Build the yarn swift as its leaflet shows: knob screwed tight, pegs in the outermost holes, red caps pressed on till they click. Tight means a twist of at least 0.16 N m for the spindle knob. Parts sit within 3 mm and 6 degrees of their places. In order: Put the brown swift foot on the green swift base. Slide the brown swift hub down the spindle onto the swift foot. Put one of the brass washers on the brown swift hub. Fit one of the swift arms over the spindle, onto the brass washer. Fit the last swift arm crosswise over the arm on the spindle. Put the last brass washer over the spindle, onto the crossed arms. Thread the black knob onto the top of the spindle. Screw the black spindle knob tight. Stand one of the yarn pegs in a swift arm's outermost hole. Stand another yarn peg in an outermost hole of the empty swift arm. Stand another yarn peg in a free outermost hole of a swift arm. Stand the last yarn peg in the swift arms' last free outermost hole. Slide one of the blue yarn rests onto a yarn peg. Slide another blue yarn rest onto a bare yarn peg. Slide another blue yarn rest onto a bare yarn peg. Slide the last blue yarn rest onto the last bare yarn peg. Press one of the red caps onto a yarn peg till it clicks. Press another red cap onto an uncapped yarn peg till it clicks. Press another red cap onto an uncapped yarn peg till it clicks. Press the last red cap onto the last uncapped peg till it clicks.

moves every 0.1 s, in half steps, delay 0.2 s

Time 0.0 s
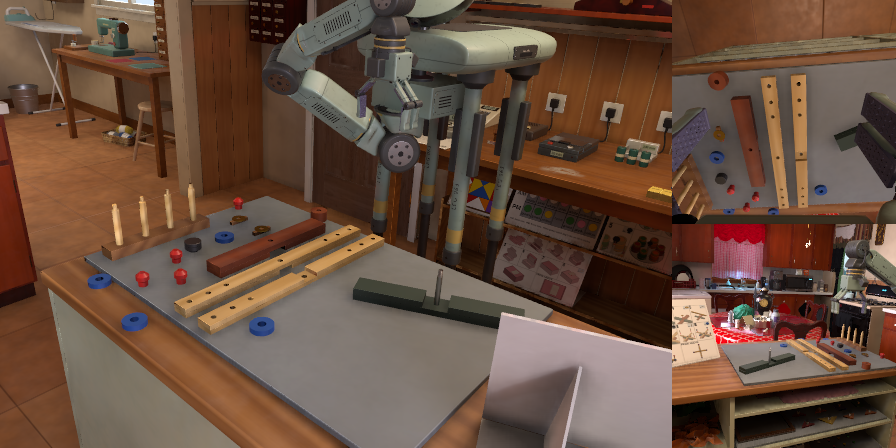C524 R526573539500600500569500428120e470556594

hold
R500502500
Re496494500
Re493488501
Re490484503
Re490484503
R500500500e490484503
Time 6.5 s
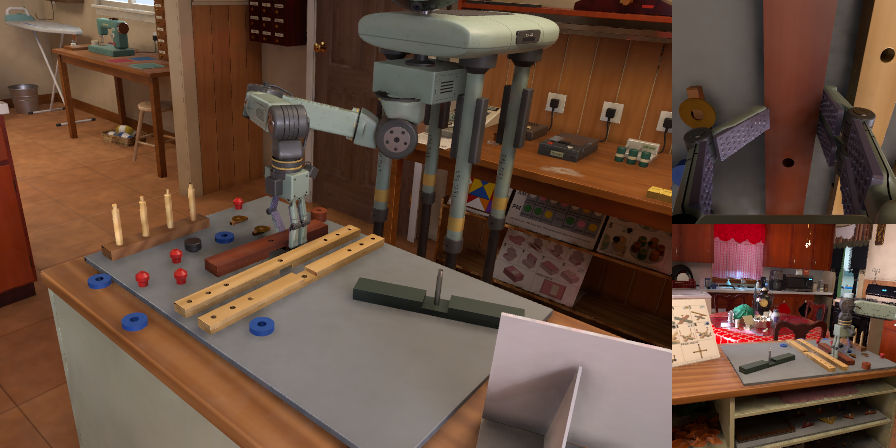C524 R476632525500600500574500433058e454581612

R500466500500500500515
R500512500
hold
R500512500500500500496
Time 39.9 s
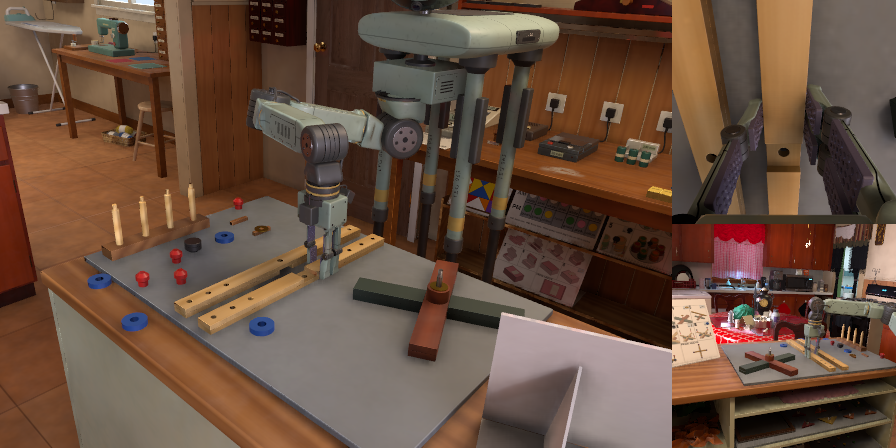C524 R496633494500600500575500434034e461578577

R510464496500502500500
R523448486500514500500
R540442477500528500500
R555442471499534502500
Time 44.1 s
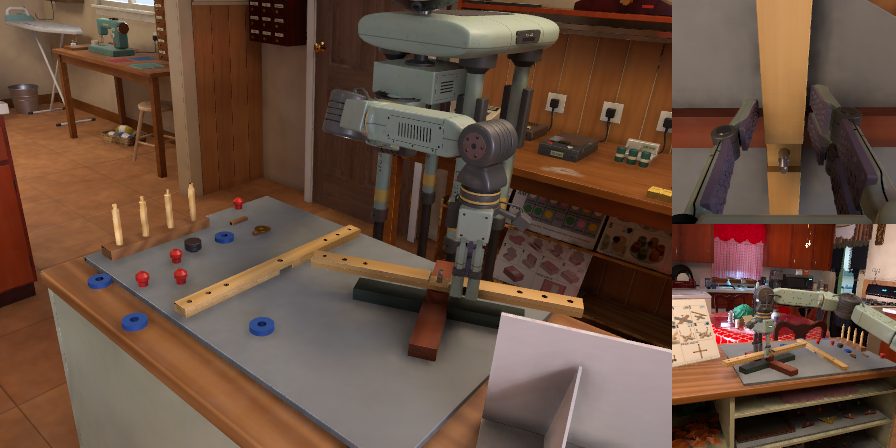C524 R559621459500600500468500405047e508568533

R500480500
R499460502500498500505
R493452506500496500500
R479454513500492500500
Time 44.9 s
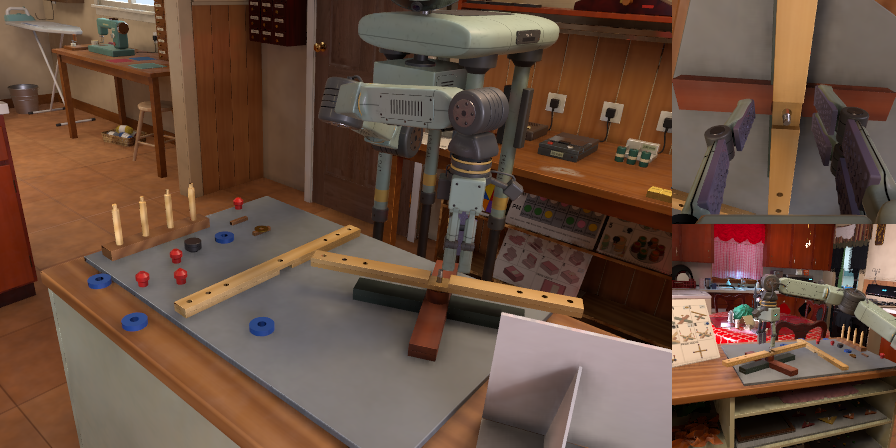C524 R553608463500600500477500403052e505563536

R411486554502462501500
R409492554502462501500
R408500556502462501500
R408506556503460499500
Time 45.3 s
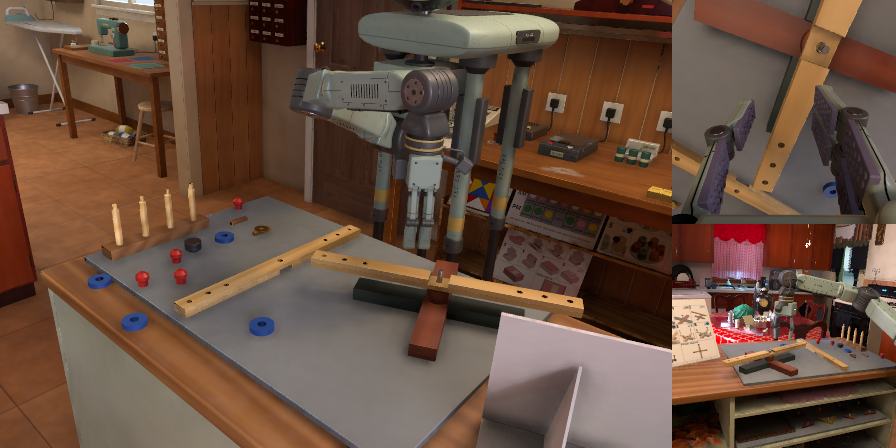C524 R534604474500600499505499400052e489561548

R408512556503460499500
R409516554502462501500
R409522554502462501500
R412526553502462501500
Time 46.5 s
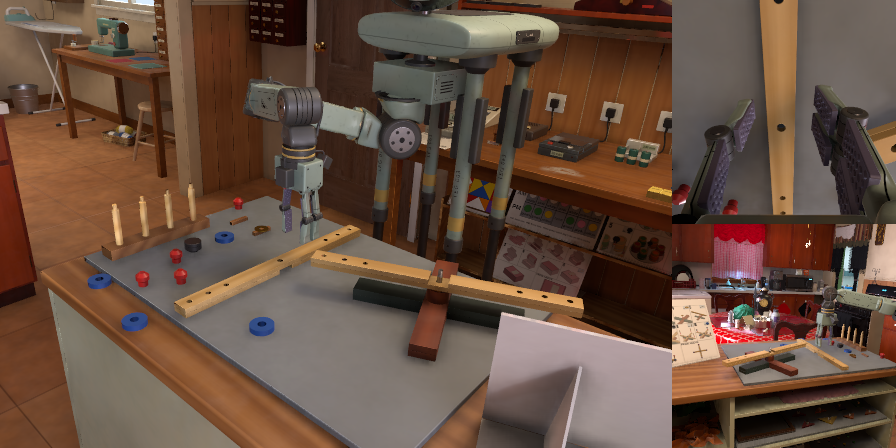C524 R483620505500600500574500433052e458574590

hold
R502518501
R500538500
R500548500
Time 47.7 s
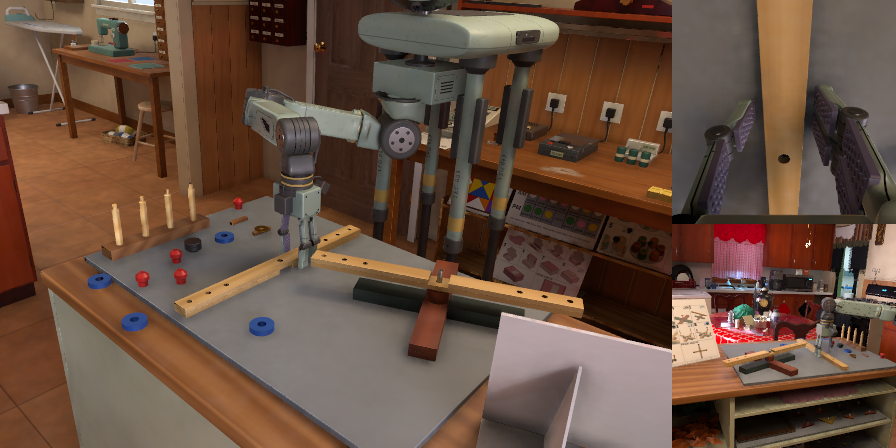C524 R483633505500600500575500433052e457580591

R500500500500500500460
R500500500500500500461
hold
hold
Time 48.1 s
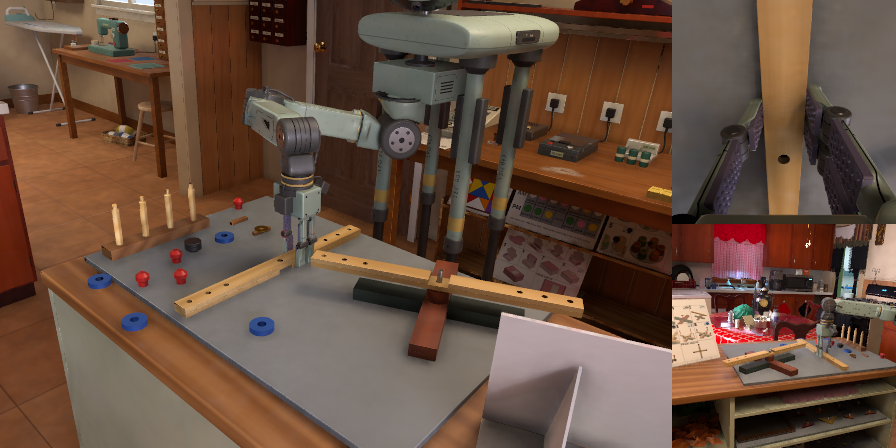C524 R483633505500600500575500433034e457580591

hold
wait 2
R503480499
R505460498
R513444495499498502500
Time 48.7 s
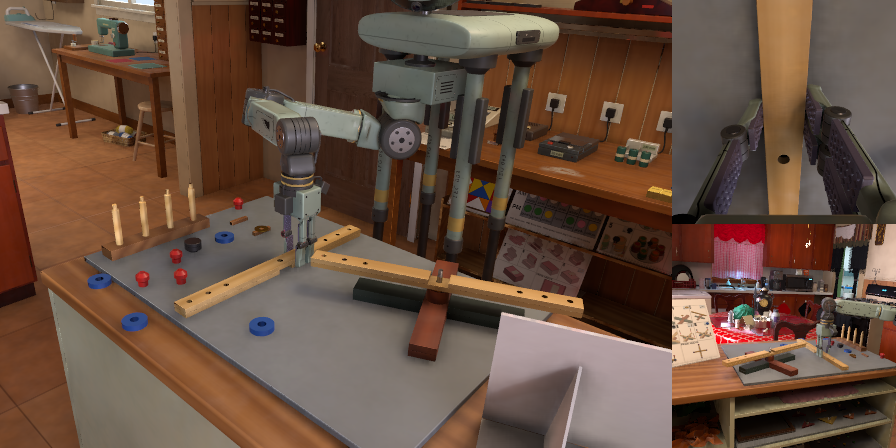C524 R483633505500600500575500433034e457580591

R522436489499496502500
R535436484500492500500
R548438478500490500500
R563440472498486499500
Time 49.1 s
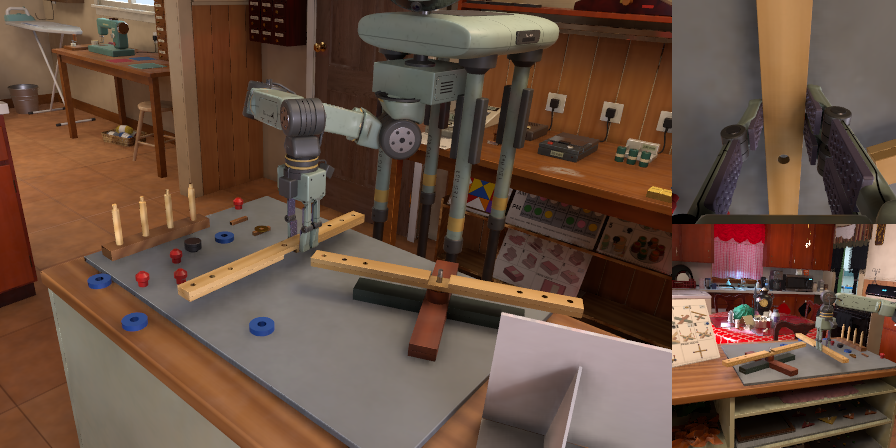C524 R486622504500600500576500435034e458574589

R574444466500486500500
R583450460499486502500
R588462460499486502500
R595470457498484499500
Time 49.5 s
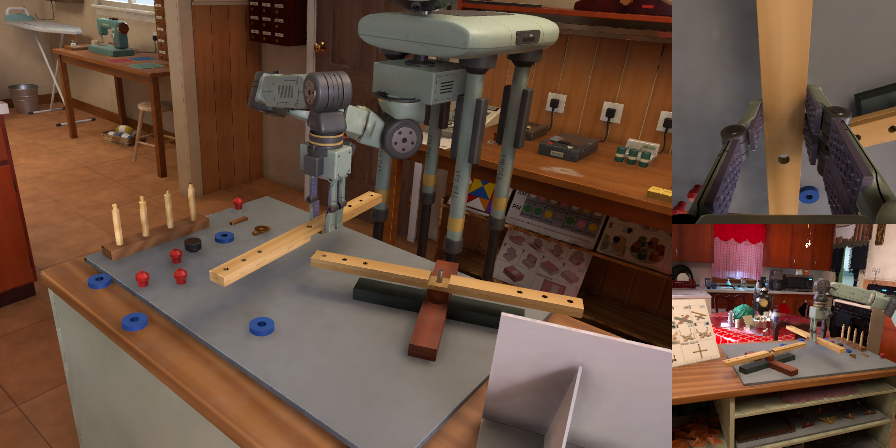C524 R499609498500600500581500442034e464568578

R598480456498484499500
R601490455498484499500
R601500455498484499500
R603508453498484499500
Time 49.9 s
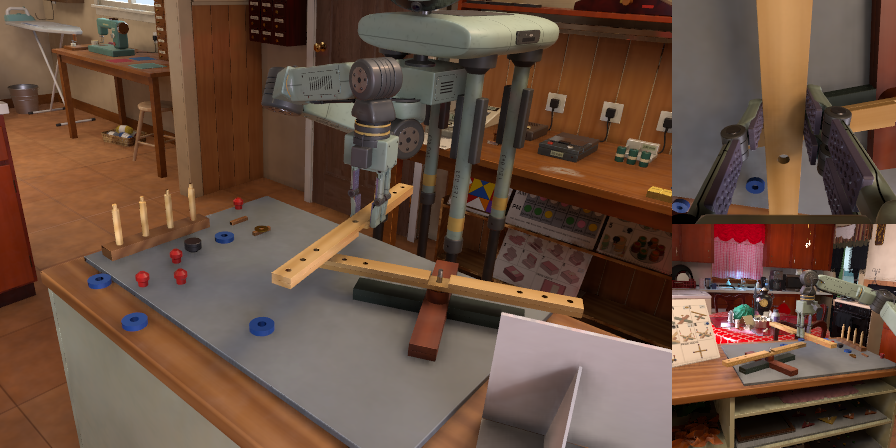C524 R519603488500600501588500452034e474563563

R598514456497484501500
R587522462498486499500
R567528469498488499500
R543530479498492499500
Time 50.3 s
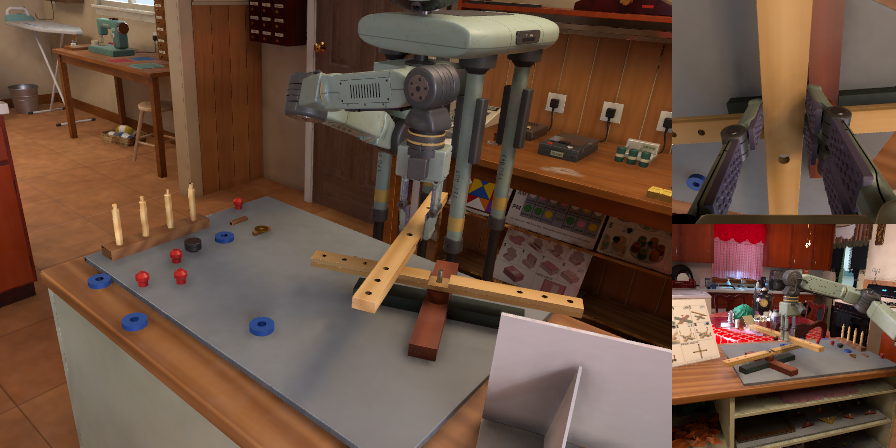C524 R541604478500600501593500463034e488564548

R519524490
R505512498
hold
hold
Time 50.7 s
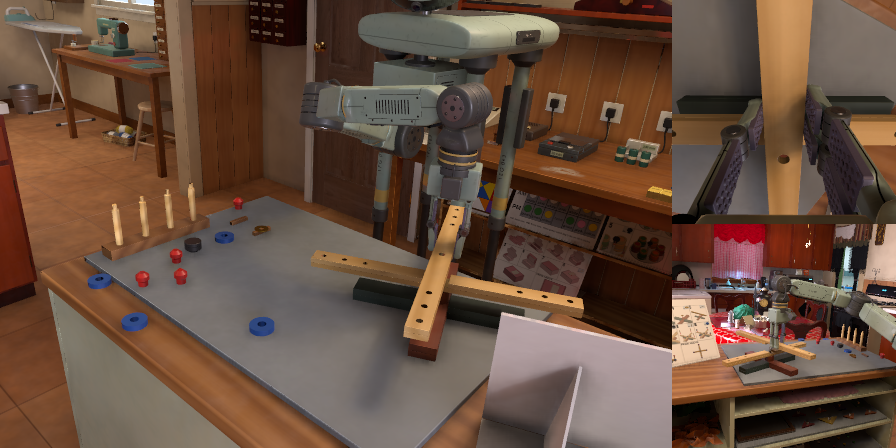C524 R552610474500600500595500468034e494567541

R500504500500498500500
R498510499
R498518499
R500522500
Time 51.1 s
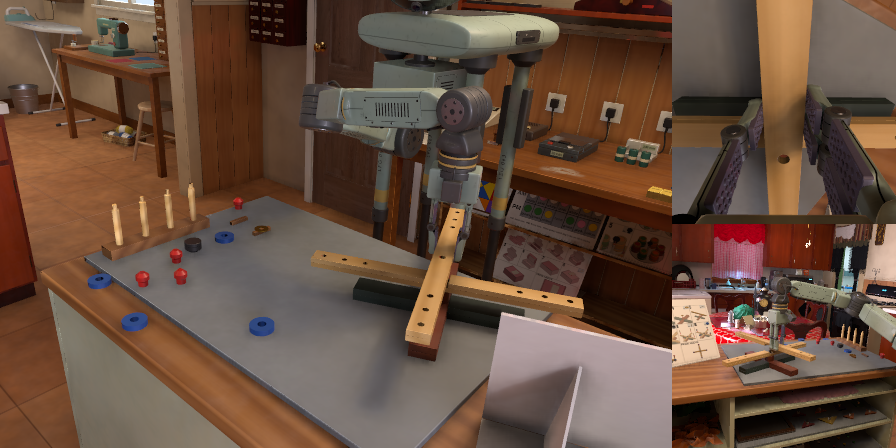C524 R552612473500600500595500469034e494567541

R500526500
R500526500
R500520500
R500510500
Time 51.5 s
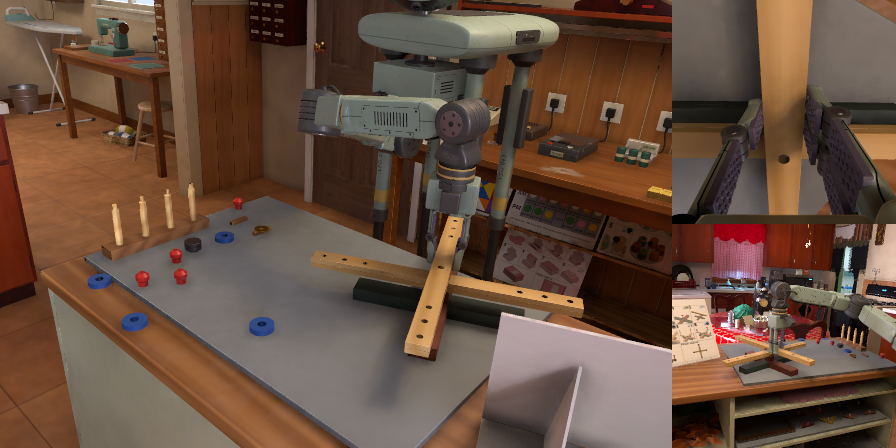C524 R552617473500600500595500469034e493569541

hold
hold
hold
R500504500
R500508500
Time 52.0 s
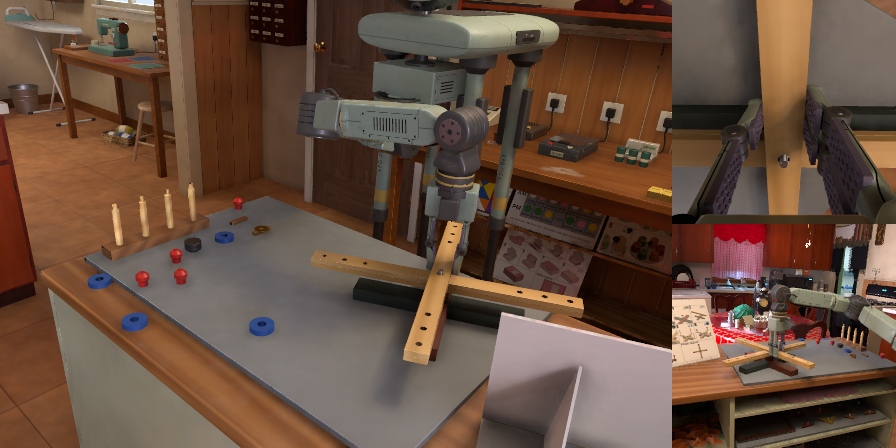C524 R552619473500600500595500469034e493571540

R500508500
R500506500500500500514
hold
hold
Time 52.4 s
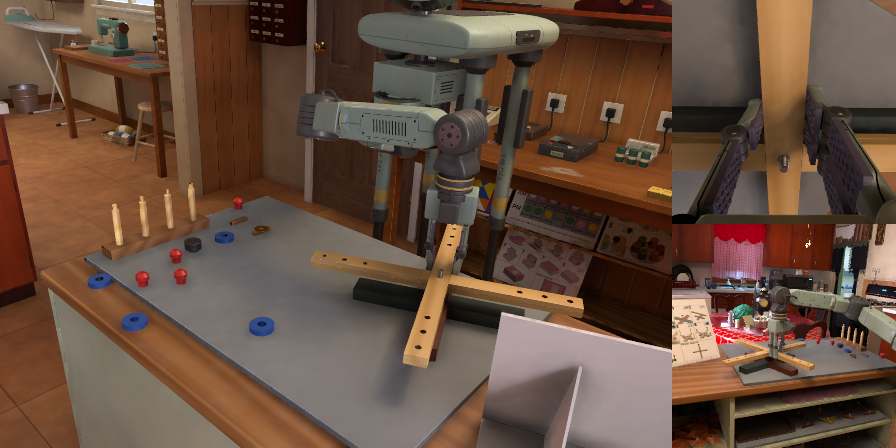C524 R552621473500600500595500469034e492572540

hold
hold
hold
R500496500
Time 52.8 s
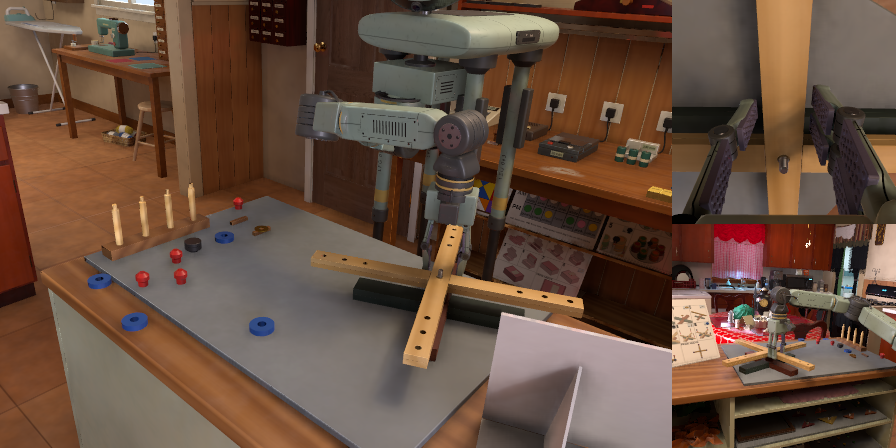C524 R552621473500600500595500469048e492572540

R500482500
R499468502
R493460506500500500505
R485462511
R468470521500504500500
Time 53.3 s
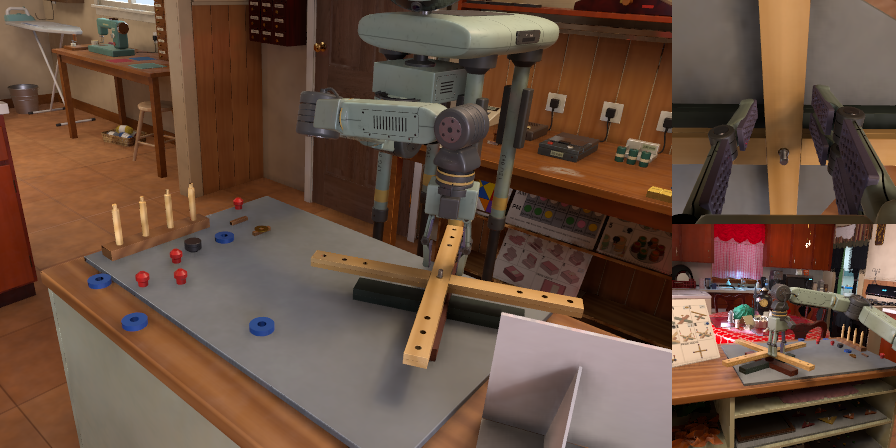C524 R552617473500600500595500469048e493570541

R452478534500508500497
R434486546500510500500e445484555
R422494554500512500500
R418500559500512500500
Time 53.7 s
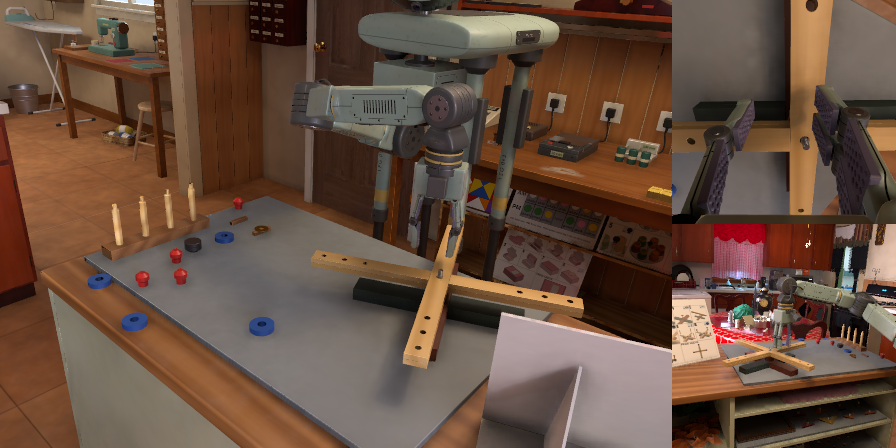C524 R545610478500600500594500466052e488567546

R415504560502512501500
R412506561502514501500
R413506560502514501500
R412506561502514501500
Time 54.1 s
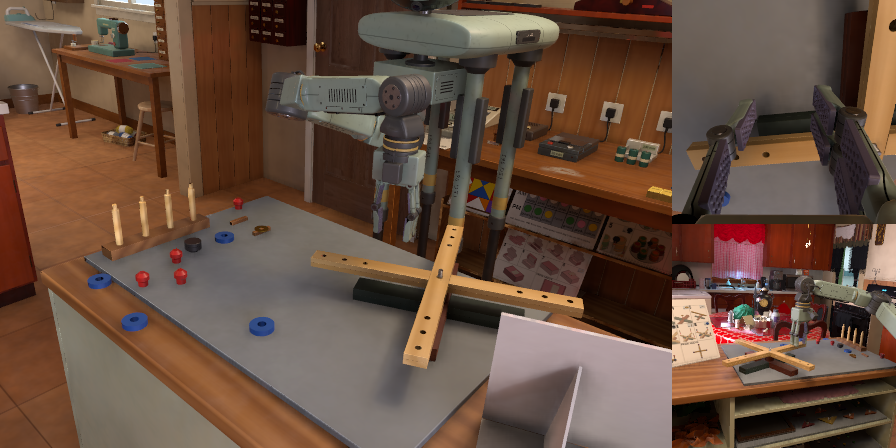C524 R527610491500600499591500458050e474565562

R416508559503512499500
R413508560503512499500
R415508560502512501500
R412506561502514501500
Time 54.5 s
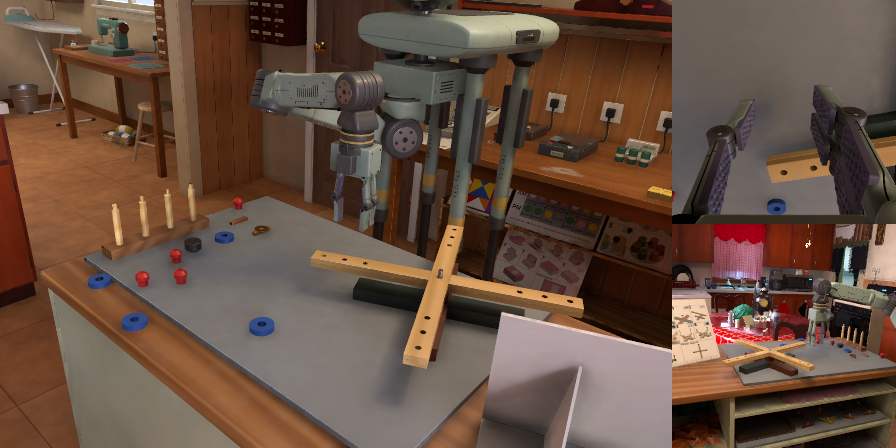C524 R508611504500600499586499449050e463568581

R413506560500514500500
R412508561500514500500
R414508562502512501500
R418510559502512501500e502492581
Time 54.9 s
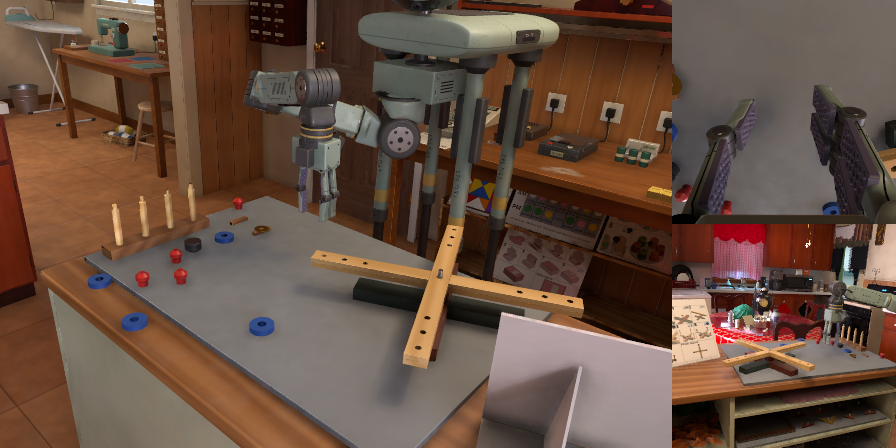C524 R489613517500600499580499441050e457572600

R416514557502512501500e510476582
R425518552502512501500e508492570
R437524543499510502500
R461526527499506502500
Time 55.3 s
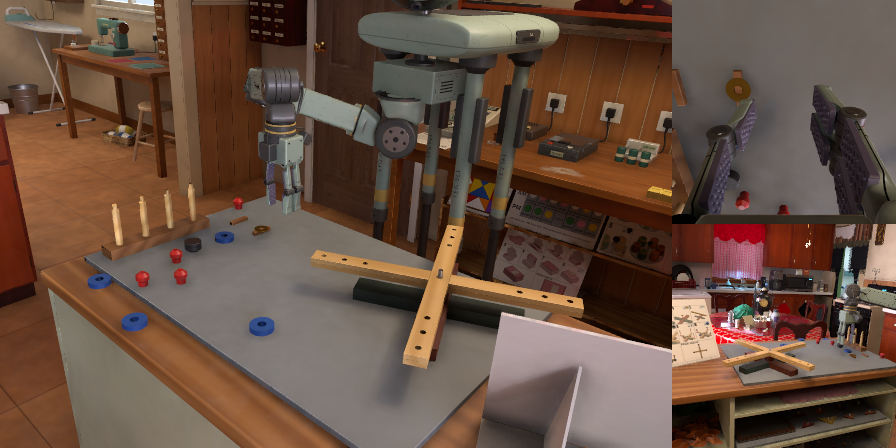C524 R471615531500600500575499433050e457572618

R481520514
R494510504502502501500
hold
hold
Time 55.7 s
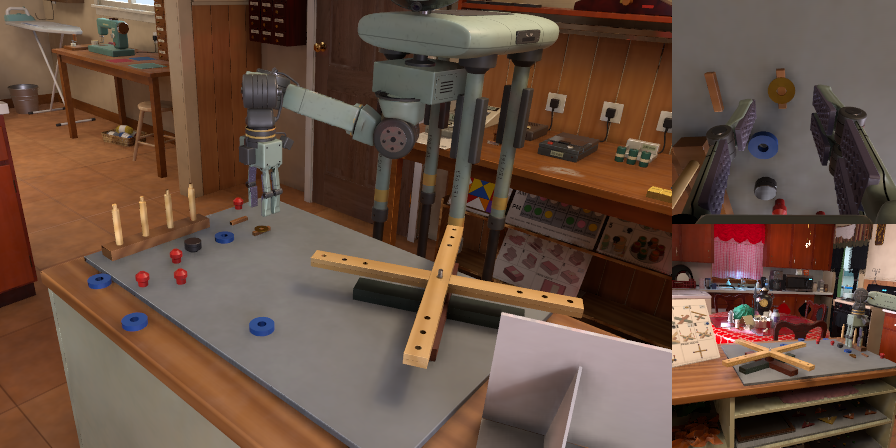C524 R461620537500600499571499430050e457575627

R500518500
R500538500
R500548500
R500548500
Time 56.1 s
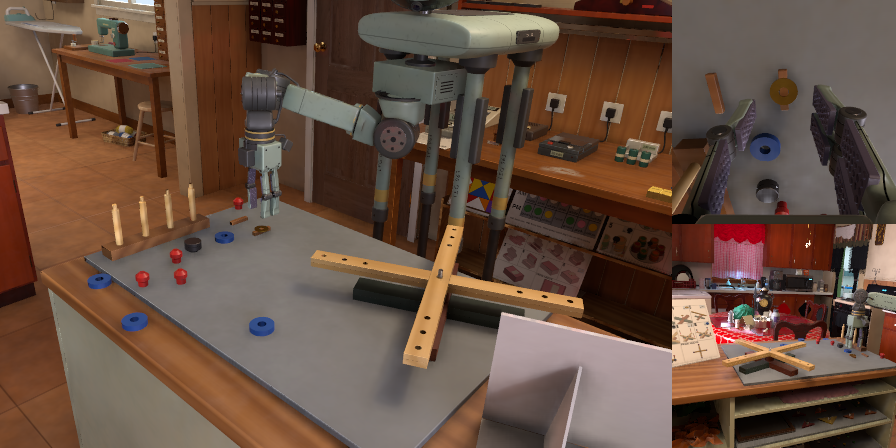C524 R461622537500600500571500429050e457575626

R500534500
R500520500
R500508500
hold
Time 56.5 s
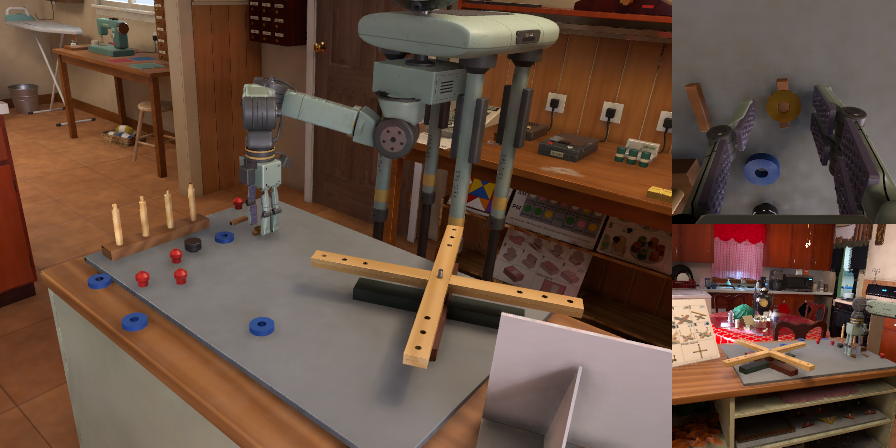C524 R461632537500600500571500429050e456580627

hold
R500500500500500500460
R499500502500500500460
R499498502500500500460
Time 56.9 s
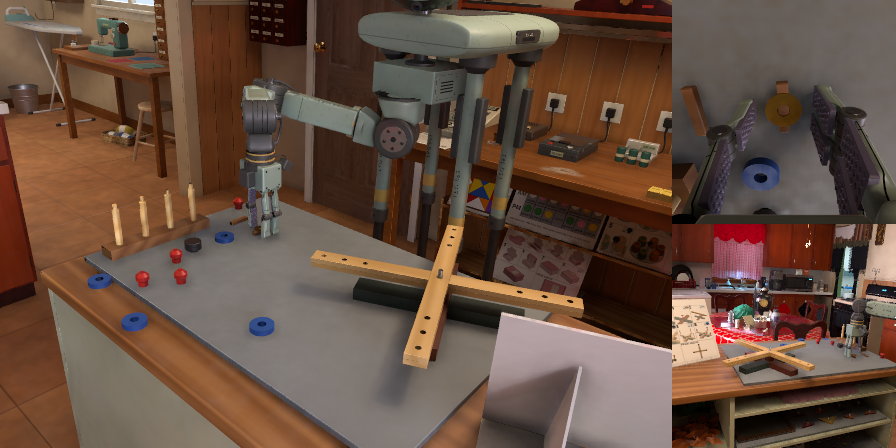C524 R461633537500600500571500429050e456580627

R500498500500500500460
R500500500500500500465
hold
hold
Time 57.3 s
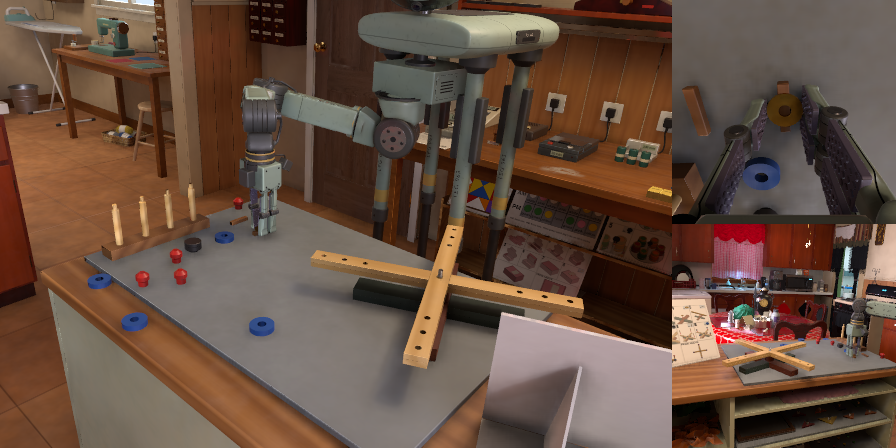C524 R461632538500600500571500429030e456580627

hold
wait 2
R503486497
R508472490
R524464477
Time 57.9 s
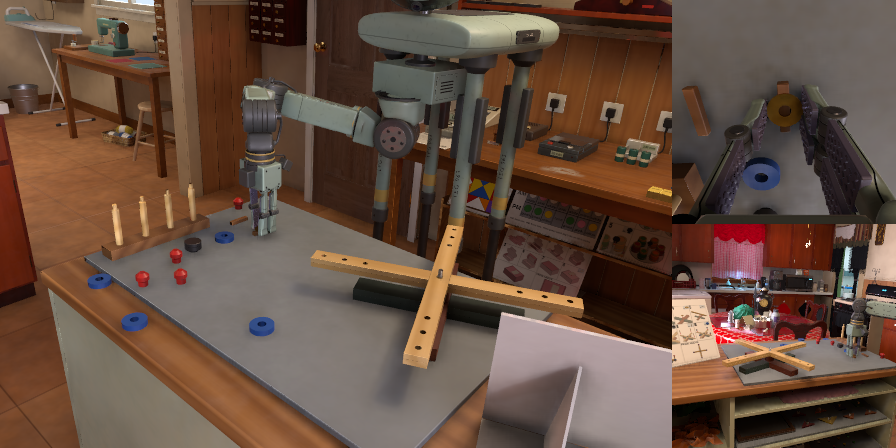C524 R461632538500600500571500429029e456580627

R542464465
R560464447
R574470435
R583476430
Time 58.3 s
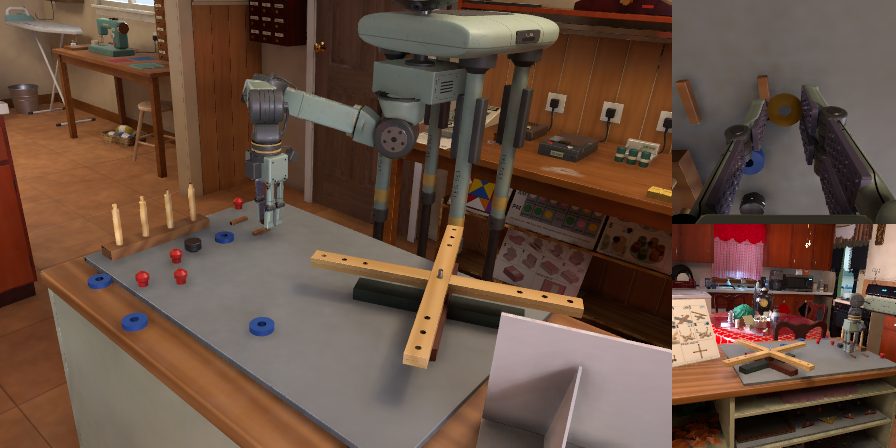C524 R466625533500600500571500429029e456576622

R583480430
R583480428
R583482428
R583484430
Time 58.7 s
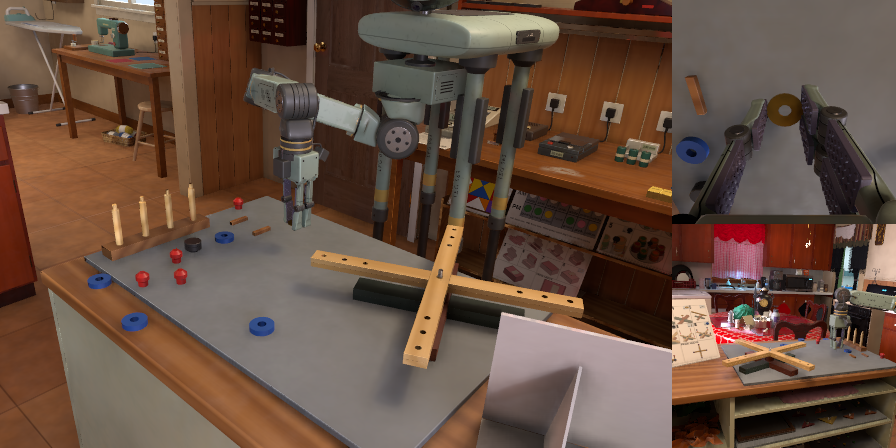C524 R483620518499600501571501429029e457570603

R583484428e534478412
R583484430
R583484428
R583484428
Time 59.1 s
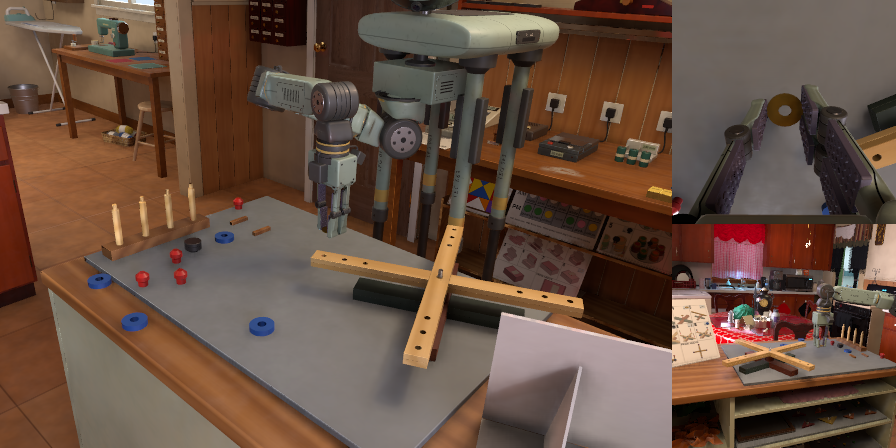C524 R502616502500600501571501429029e463566583

R585484429
R583484430
R584484426
R581488429
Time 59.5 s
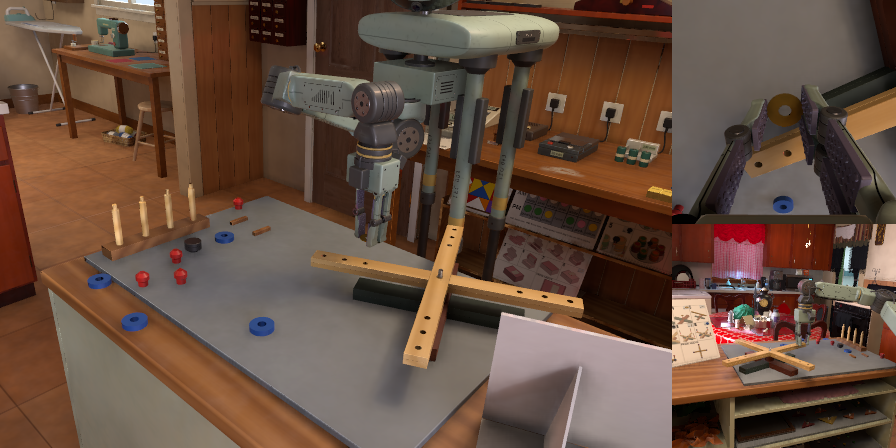C524 R520612487500600501571501429029e474563563

R580492431
R573498437
R560506447
R538514464
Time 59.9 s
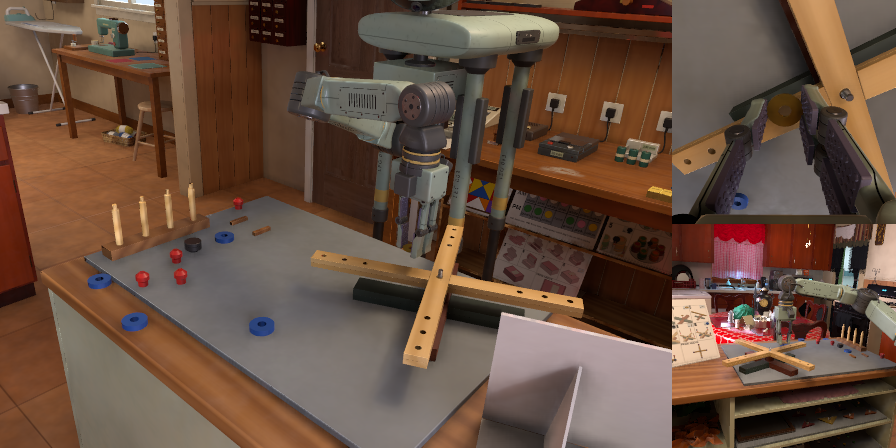C524 R538609471500600501571501429029e491563546

R521516480
R505512493
hold
hold
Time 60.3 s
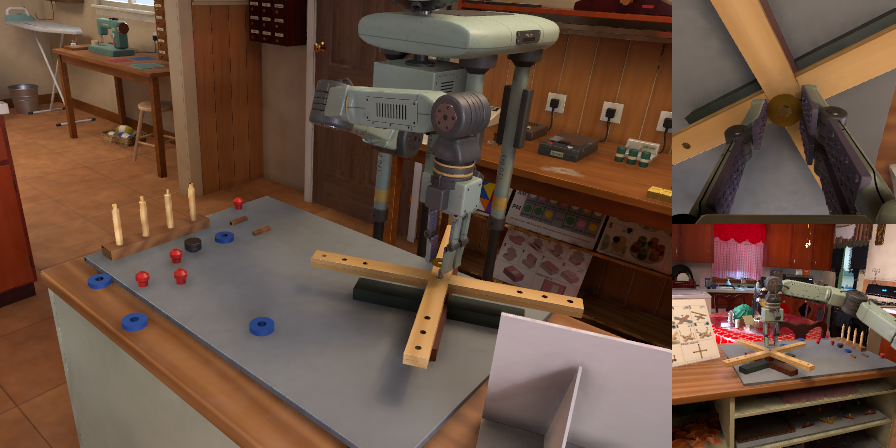C524 R548612463500600500571501429029e500565538

R500500500
hold
R500504500
R500510500
R500518500
